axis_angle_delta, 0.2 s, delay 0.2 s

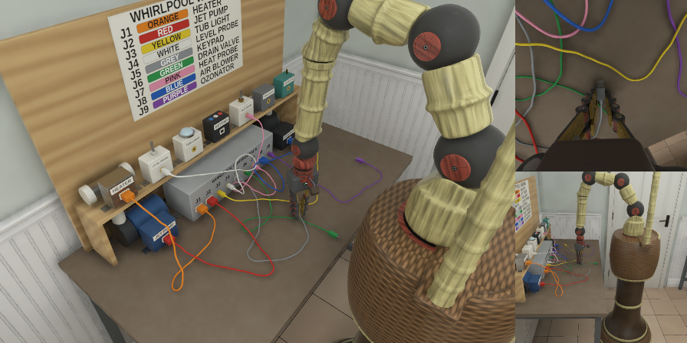R 445 -83 864, 0 0 -100, -48 -88 0, 16. Base. Camera 1 693 1777, 48 -60 -64, -78 -62 -1

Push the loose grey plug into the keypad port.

position: 0.7 0.2 5.3; rotation: -0.02 -0.07 1.00 0.8; gripper: 0.0
base: 0.0 0.0 0.0
